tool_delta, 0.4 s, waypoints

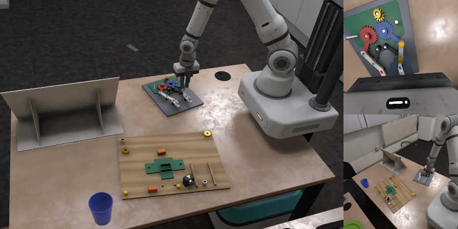R 125 1011 1313, 0 100 0, 93 0 36, 14. Base. Camera 1076, 4 67 74, 100 -6 0

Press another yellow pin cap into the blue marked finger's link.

R500500507501500500486 B500500500
